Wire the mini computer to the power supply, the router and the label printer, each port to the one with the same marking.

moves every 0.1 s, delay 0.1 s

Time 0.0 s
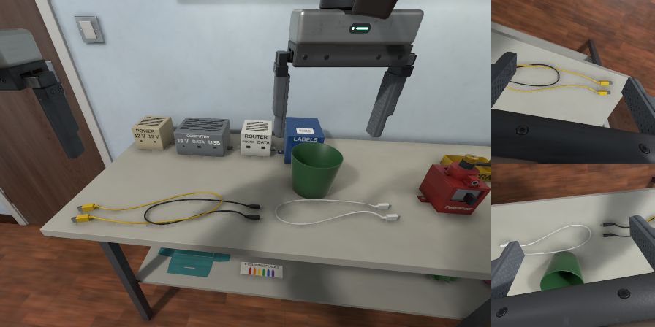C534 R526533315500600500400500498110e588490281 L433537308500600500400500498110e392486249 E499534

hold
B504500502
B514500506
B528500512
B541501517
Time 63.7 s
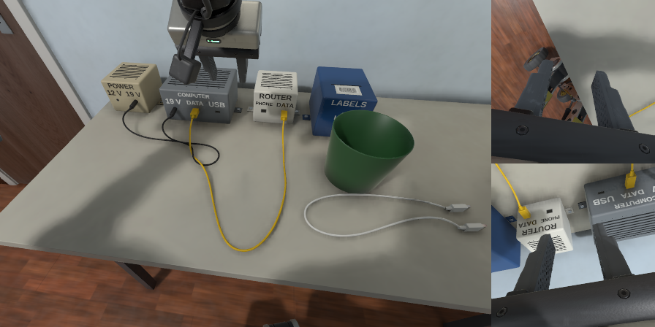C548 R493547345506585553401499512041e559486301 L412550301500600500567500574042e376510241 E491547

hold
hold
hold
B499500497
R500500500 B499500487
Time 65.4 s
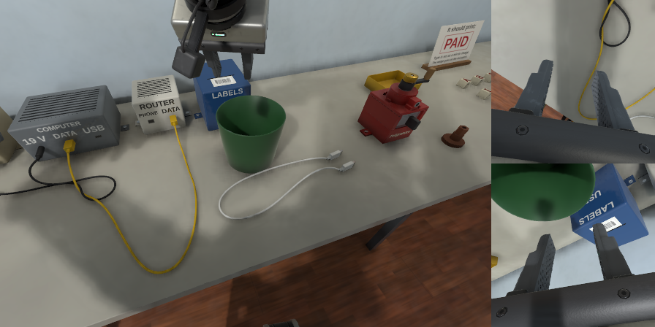C548 R494546344506585552401500513041e560486301 L413550301500600500567500574042e376509241 E491547

B500500467
R499500500 L499500499 B500500480
hold
R498500500500499499500
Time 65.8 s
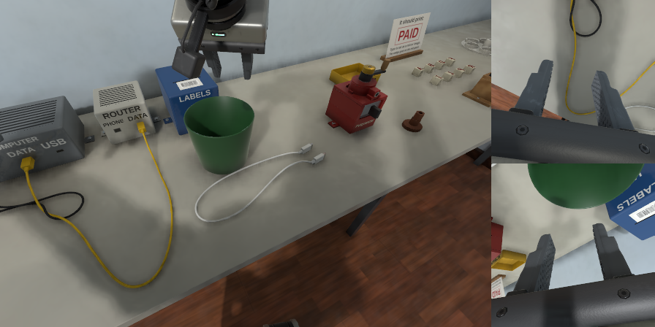C548 R494546344506585552401499513041e560486301 L413550301499600500567500574042e376509241 E491547

R499500500 L499500500
R500500500500500500500
hold
hold
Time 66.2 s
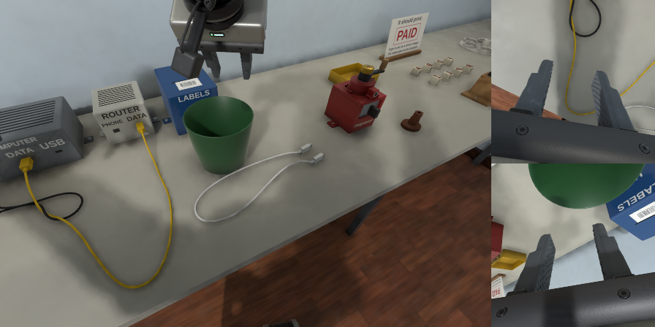C548 R494546344506585552401500512041e560486301 L412550301500600500567500574042e376510241 E491547

hold
E512496
E537489
E564480
E578476
E570478
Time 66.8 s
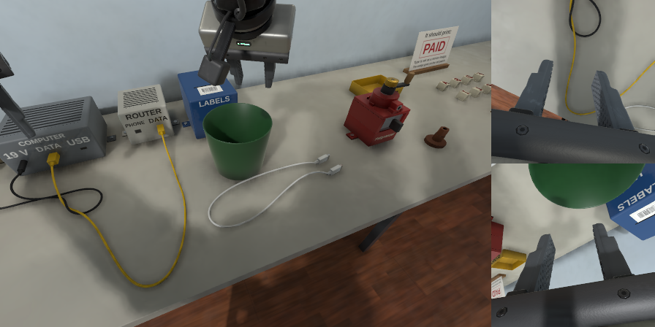C546 R508547343513585551403500524041e568486292 L422551311500600500576500565042e378510256 E498545

hold
hold
hold
hold
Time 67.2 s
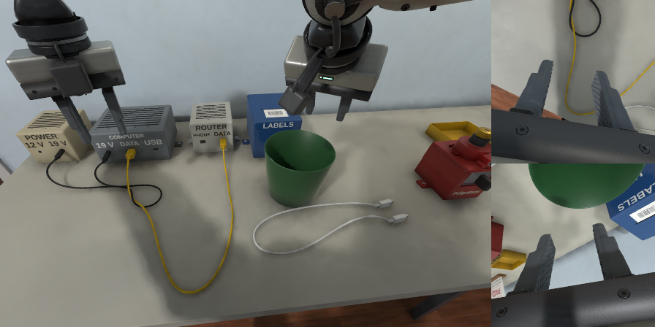C541 R535548337525585547411500547041e581488274 L444553326500600500589500546042e388512283 E512541

hold
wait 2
R505503499499503504500 L506500502500496500500
R511508498497506508500 L514501505500490500500
R522515496493511514500 L526501509499481499500
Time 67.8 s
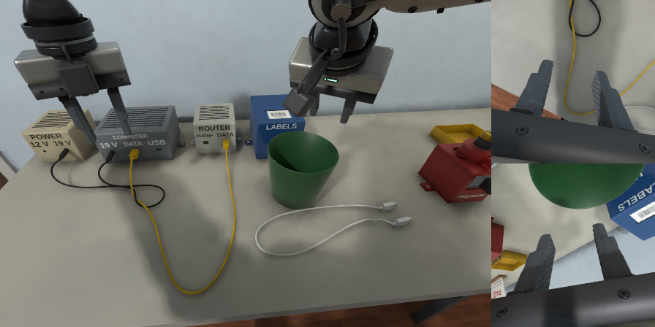C541 R536549337524586546413498549041e583489273 L445553327500600500588500547042e389512284 E512541

R531521494490517519500 L536502513498473498497
R540526493488520522500 L542502515498465499500e531484524
R545529492486521522500 L544502515498460499500e535483523
R547530491484522520500 L544502515498458499500e536486521
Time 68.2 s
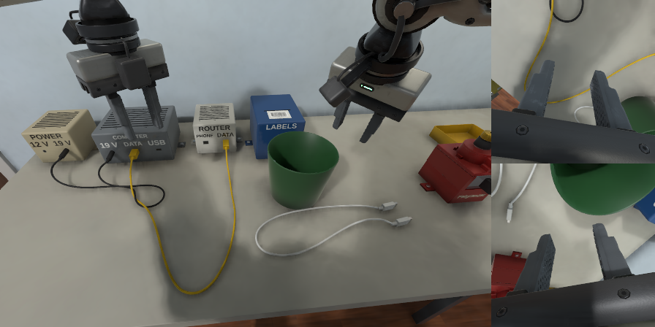C541 R549557335508595529428485568041e597497270 L459554332501600498564501577039e399506293 E512541

R546530491483522518500 L543503516497458499500e537489520
R546529492482522517500 L543503516496458499500e539490518
R546529492483520515500 L544503515497458499500e540492516
R540529493487515510500 L544503515497458500500e542495514
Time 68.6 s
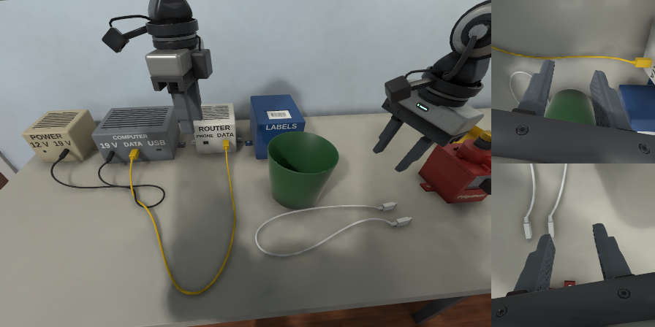C541 R569570331486599505460489591041e610510264 L478555339504600495506505600039e416501302 E512541

R531527494491510506500 L544502516496459500497e544497512
R518522497 L544502516496462500500e545499510
R507515499499501500500 L543503515496466500500e545502508
R501507500 L541505514497474500500e545506507
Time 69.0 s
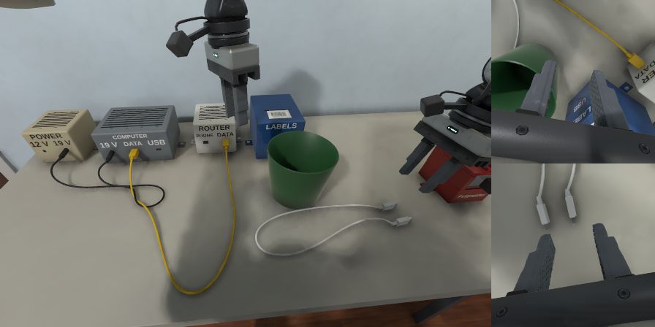C541 R583582329474596494476500597041e614518262 L498556346507599493448510585036e435499308 E512541

L537508513498483500500
L526509508499492500500
R499500500 L514509504500497500500
L505505502
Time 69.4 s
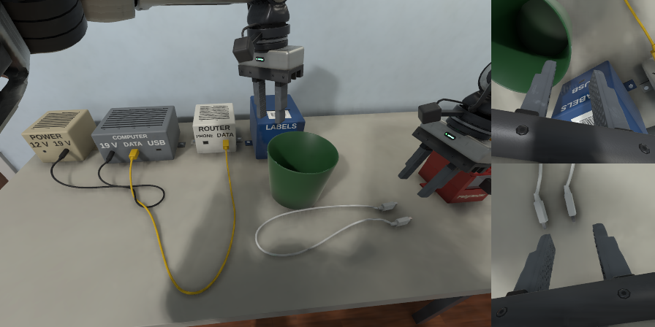C541 R583584329475597494476500597041e614519263 L513559351509599491426513566036e452503310 E512541

hold
hold
hold
hold
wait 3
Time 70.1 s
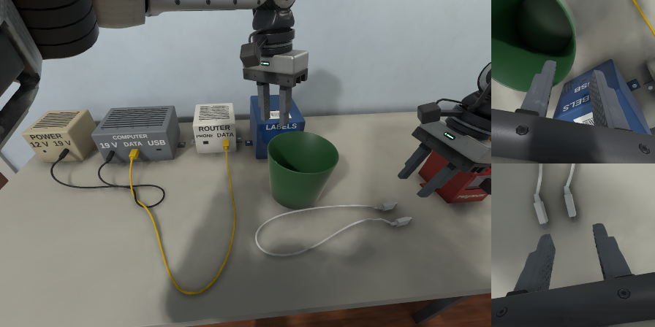C541 R583584329475597494476500597041e614519263 L515560352509599492426512566036e454504311 E512541

L500506500
L501513499
L502523498
L503528498
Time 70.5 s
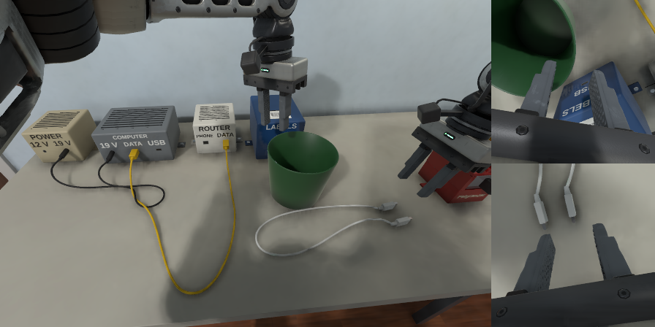C541 R583584329475597494476500597041e614519263 L515564351509599492426512566036e454505311 E512541

L502527498e500509503
L501521498e500506502
L501512499e500504501
L501505500e501501500
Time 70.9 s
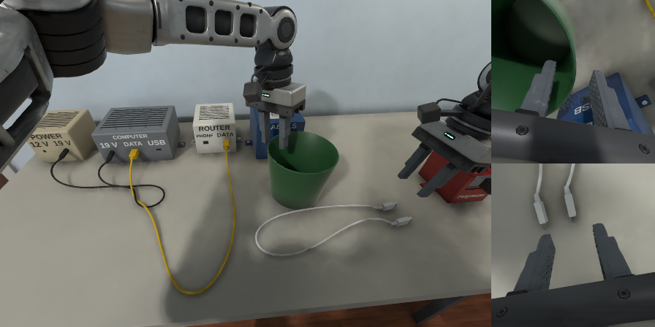C541 R583584329475597494476500597041e614519263 L516575350509599492426512566036e453509313 E512541

hold
L500500500
hold
L500500500500500500497
hold
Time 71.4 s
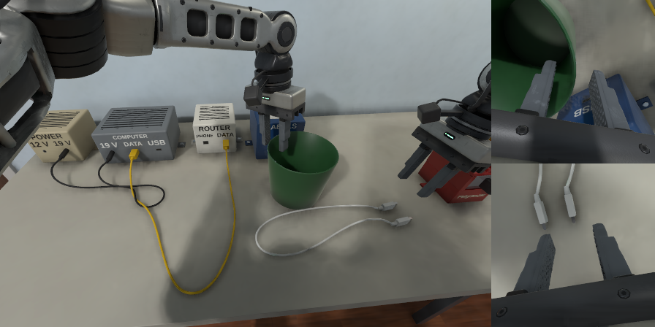C541 R583584329475597494476500597041e614519263 L516575351509599492426512566036e454510313 E512541

L500500500500500500497
hold
L500500500500500500497
hold
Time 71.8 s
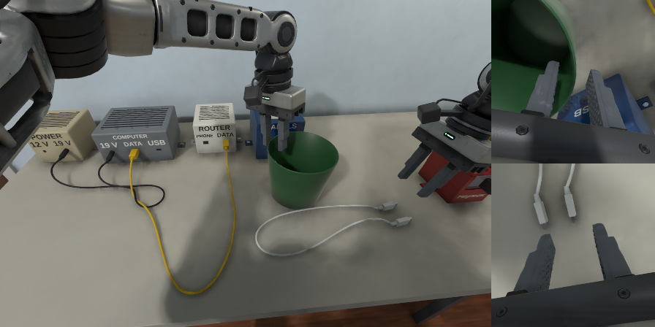C541 R583584329475597494476500597041e614519263 L516575351509599492426512566027e454510313 E512541

L500500500500500500497
hold
L500500500500500500497
hold
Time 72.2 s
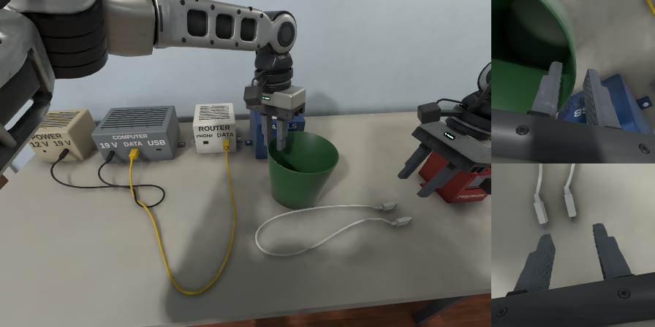C541 R583584329475597494476500597041e614519263 L516575351509599492426512566021e454510313 E512541

L500500500500500500497
hold
L500500500500500500497
hold
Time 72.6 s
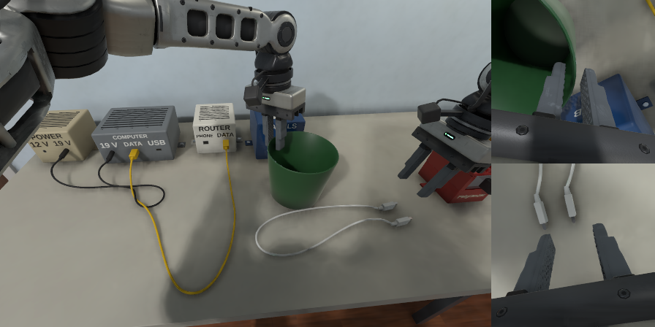C541 R583584329475597494476500597041e614519263 L516575351509599492426512566015e454510313 E512541

L500500500500500500497
hold
L500500500500500500497
hold
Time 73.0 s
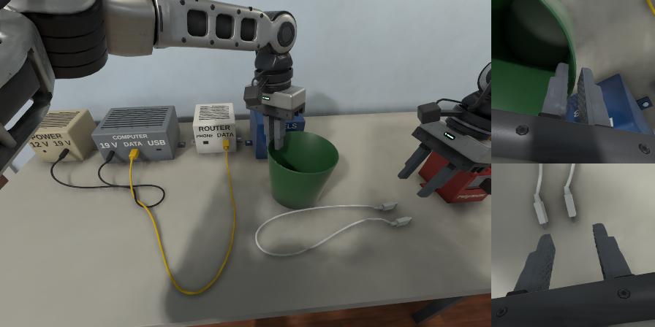C541 R583584329475597494476500597041e614519263 L516575351509599492426512566008e454510313 E512541

L500500500500500500497
hold
hold
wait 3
L501499495
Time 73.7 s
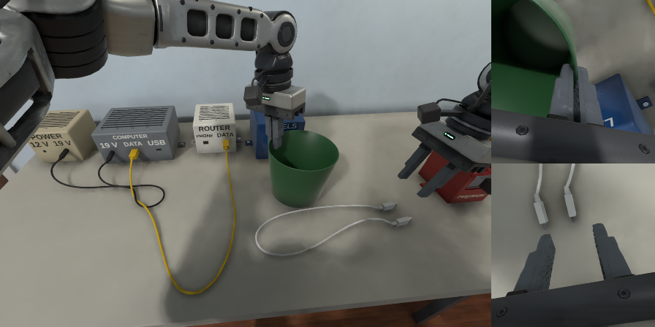C541 R583584329475597494476500597041e614519263 L516575351509599492426512566003e454510313 E512541

L502499489
L503499482
L504499478
L503500481
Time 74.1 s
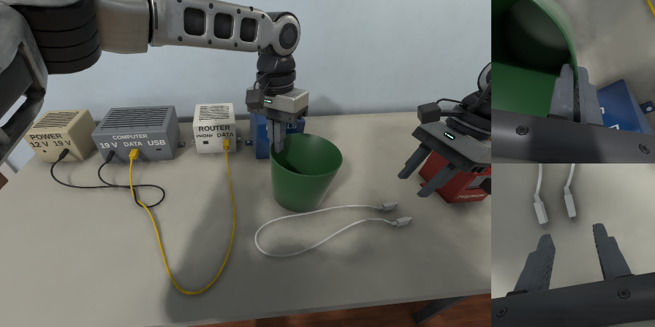C541 R583584329475597494476500597041e614519263 L517575346509599492426512566003e452508312 E512541

L502500487
L501500494
L501500498
hold
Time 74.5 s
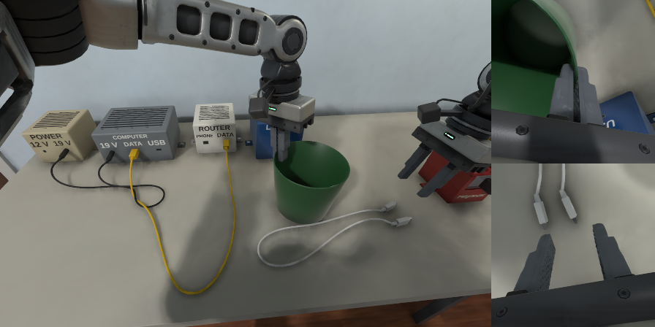C541 R583584329475597494476500597041e614519263 L518575340509599492426512566003e450506312 E512541

hold
hold
R499505500500493500492
R497512500500486500483
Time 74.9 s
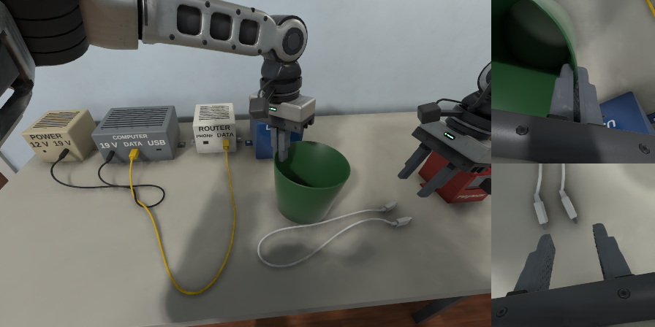C541 R583584329475597494476500597041e614519263 L518575340509599492426512566003e450506312 E512541

R495522500500485500500
R493528500500486500496
R494526499
R495520499500497500500
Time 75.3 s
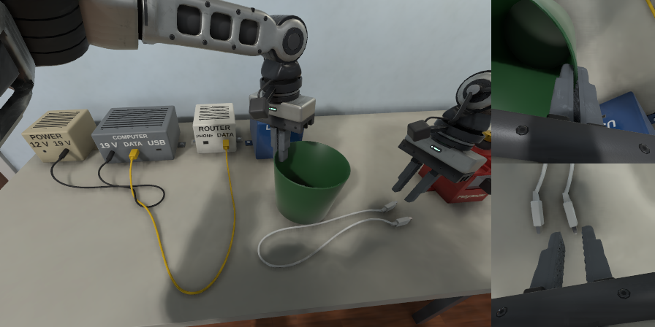C541 R581592328477597489456500590020e612523267 L518575340509599492426512566003e450506312 E512541

R497512499
R499505499
R500501500
hold
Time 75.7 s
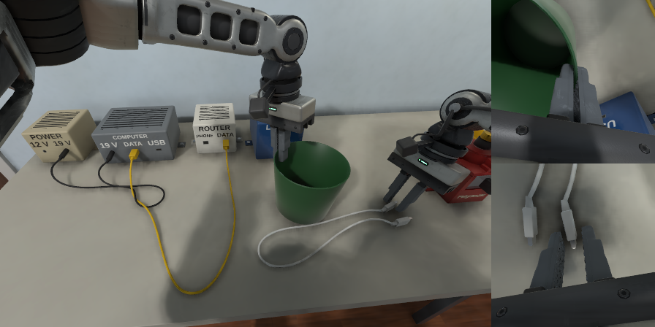C541 R580598328477597488454500589020e612526268 L518575340509599492426512566003e450506312 E512541

R500500500500500500480
hold
hold
hold
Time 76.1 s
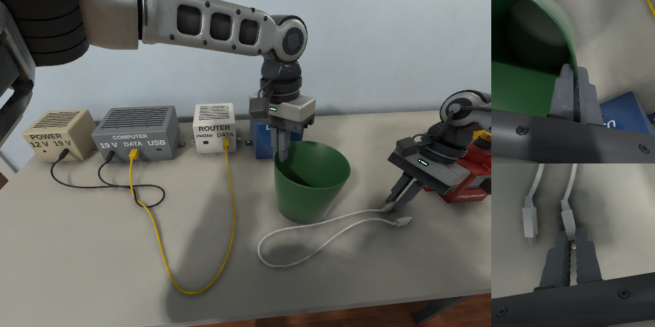C541 R580598328477597488454500589008e612526268 L518575340509599492426512566003e450506312 E512541

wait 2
R500494500 L500500500500500500521
R499487499
R493478494500499501500 L500498500
R487472487501496503500e506484489 L500495501
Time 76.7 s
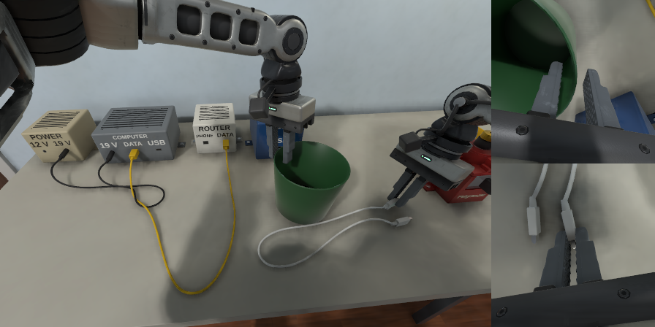C541 R579594327477597488454500589008e612524267 L518575340509599492426512566024e450506312 E512541

R478471479503489509500 L499490501
R471475472506481515500 L499486501
R466480469509476519500 L498480502e499490496
R464482468511474521500 L498477501500500500504e499488495
